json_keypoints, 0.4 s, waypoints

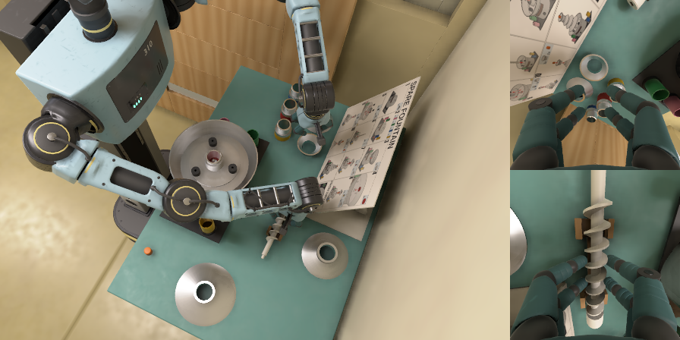R 514 -32 33, -19 0 -98, -98 0 19, 23, tips 18 -18 130, 19 21 131, -19 20 131, -19 -19 130. L 485 200 170, -3 24 -97, -81 -58 -12, 29, tips 18 23 131, 19 -22 131, -19 -22 131, -19 22 131. Base. Camera 570 -400 1143, -16 38 -91, 91 42 1
{"right": {"points": [536.5, -32.0, 150.8, 534.8, -32.5, 28.9, 492.6, -32.4, 37.1], "thumb": [18.2, -18.0, 130.0], "index": [18.6, 21.2, 130.6], "middle": [-18.6, 20.1, 130.7], "ring": [-18.6, -18.9, 130.3]}, "left": {"points": [488.5, 171.1, 286.8, 464.8, 185.7, 167.5, 504.5, 213.9, 173.2], "thumb": [18.2, 22.8, 130.9], "index": [18.6, -22.4, 130.8], "middle": [-18.6, -22.2, 130.9], "ring": [-18.6, 22.4, 131.1]}, "base": [0.0, 0.0, 0.000]}

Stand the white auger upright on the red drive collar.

{"right": {"points": [530.5, -7.6, 254.9, 493.5, 0.6, 140.2, 469.8, 9.9, 152.0], "thumb": [18.2, 1.0, 122.1], "index": [18.6, -9.5, 115.7], "middle": [-18.6, -10.7, 114.7], "ring": [-18.6, 10.2, 115.4]}, "left": {"points": [489.1, 241.4, 228.0, 467.2, 253.8, 108.2, 503.1, 286.7, 115.1], "index": [18.6, -22.5, 130.7], "middle": [-18.6, -21.9, 131.0], "ring": [-18.6, 22.7, 131.2]}, "base": [-0.1, -0.1, 0.000]}
